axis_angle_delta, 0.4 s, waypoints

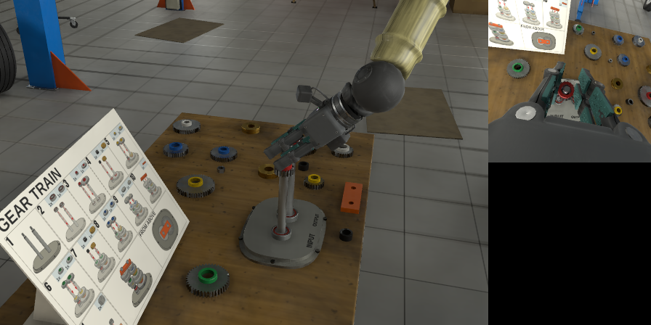R 776 -49 212, 65 -31 -70, -44 -90 -1, 28. Base. Camera 885 859 688, -3 -88 -48, -100 3 1

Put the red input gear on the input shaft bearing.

position: 0.0 0.0 -7.8; rotation: 0.88 0.46 0.11 0.1; gripper: 1.7
base: 0.0 0.0 0.0
